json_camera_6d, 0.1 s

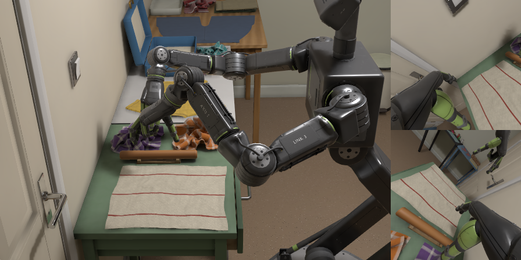R -138 -33 1842, -11 86 49, -2 49 -87, 96, tips 15 -12 123, 23 106 124, 6 106 125, -10 41 66, -22 39 60. L -114 26 1526, 3 87 50, 100 -1 -5, 96, tips 15 12 123, 23 -106 124, 6 -106 125, -10 -40 67, -22 -39 60. Base. Camera 1828, -3 -87 -50
{"right": {"position": [-0.138, -0.033, 1.842], "rotation": [0.993, 0.108, 0.036, -0.022, 0.495, -0.869], "gripper": 0.096, "thumb": [0.015, -0.012, 0.123], "index": [0.023, 0.106, 0.124], "middle": [0.006, 0.106, 0.125], "ring": [-0.010, 0.041, 0.066], "little": [-0.022, 0.039, 0.060]}, "left": {"position": [-0.114, 0.026, 1.526], "rotation": [0.033, -0.498, 0.867, 0.999, -0.013, -0.046], "gripper": 0.096, "thumb": [0.015, 0.012, 0.123], "index": [0.023, -0.106, 0.124], "middle": [0.006, -0.106, 0.125], "ring": [-0.010, -0.040, 0.067], "little": [-0.022, -0.039, 0.060]}, "base": [0.000, 0.000, 0.000]}

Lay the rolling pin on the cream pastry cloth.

{"right": {"position": [-0.139, -0.028, 1.845], "rotation": [0.993, 0.108, 0.036, -0.022, 0.495, -0.869], "gripper": 0.091, "thumb": [0.015, -0.004, 0.124], "index": [0.023, 0.095, 0.125], "middle": [0.006, 0.098, 0.125], "ring": [-0.010, 0.041, 0.066], "little": [-0.021, 0.039, 0.060]}, "left": {"position": [-0.109, 0.031, 1.524], "rotation": [0.033, -0.498, 0.867, 0.999, -0.013, -0.046], "gripper": 0.091, "thumb": [0.015, 0.004, 0.124], "index": [0.023, -0.095, 0.125], "middle": [0.006, -0.098, 0.125], "ring": [-0.010, -0.040, 0.066], "little": [-0.021, -0.039, 0.060]}, "base": [0.000, 0.000, 0.000]}
